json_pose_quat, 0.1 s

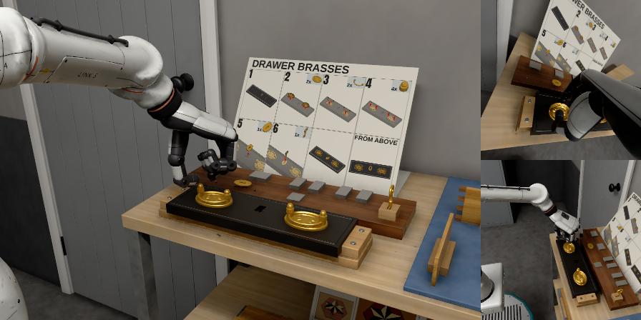R 560 54 75, 1 0 -100, 91 -41 1, 9, tips 24 45 154, 25 88 157, 9 62 105, -14 57 94, -30 56 85. Base. Camera -158 -458 471, 80 47 -37, 50 -87 -3
{"arm": {"position": [0.560, 0.054, 0.075], "rotation": [0.003, 0.841, 0.541, 0.003], "gripper": 0.009, "thumb": [0.024, 0.045, 0.154], "index": [0.025, 0.088, 0.157], "middle": [0.009, 0.062, 0.105], "ring": [-0.014, 0.057, 0.094], "little": [-0.030, 0.056, 0.085]}, "base": [0.000, 0.000, 0.000]}

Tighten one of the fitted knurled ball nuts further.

{"arm": {"position": [0.561, 0.059, 0.069], "rotation": [0.000, 0.864, 0.504, -0.001], "gripper": 0.008, "index": [0.026, 0.088, 0.157], "ring": [-0.014, 0.057, 0.093], "little": [-0.030, 0.056, 0.084]}}
